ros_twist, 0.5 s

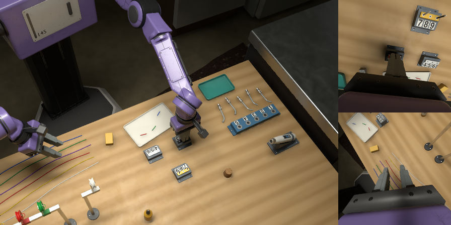R 506 -241 142, 34 46 -82, 80 -60 0, 30. L 689 149 53, 7 -1 -100, -20 -98 0, 2. Camera 1080 -311 1199, -37 36 -86, 63 78 5

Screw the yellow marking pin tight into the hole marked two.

right_twist: {linear: {x: 0.000, y: 0.000, z: 0.000}, angular: {x: 0.00, y: 0.00, z: 0.00}}
right_gripper: {position: 0.030}
left_twist: {linear: {x: 0.000, y: 0.000, z: 0.001}, angular: {x: 0.00, y: 0.00, z: -0.62}}
left_gripper: {position: 0.000}
